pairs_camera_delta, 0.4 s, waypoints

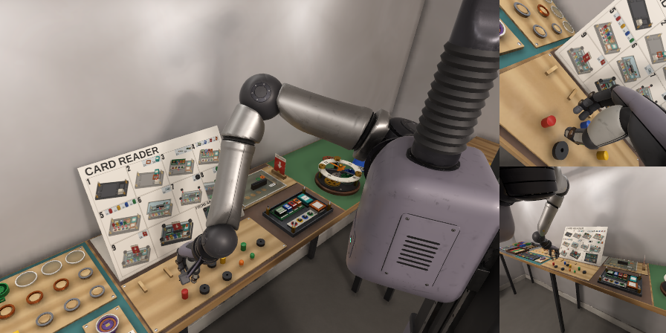R -143 257 834, -6 85 52, -67 -42 61, 21, tips 13 23 105, 20 56 106, 5 56 106, -8 34 56. Base. Camera 724, 6 -85 -52

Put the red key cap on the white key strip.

position x=-13 y=+17 z=-8 rotation rx=-0.1 ry=-0.2 rz=+0.1 grip=-1 thumb thumb_x=+0 thumb_y=+0 thumb_z=+0 index index_x=+0 index_y=+0 index_z=-1 middle middle_x=+0 middle_y=+0 middle_z=+0 ring ring_x=+0 ring_y=+0 ring_z=+0 | base forward=+0 left=+0 turn_left=+0.0
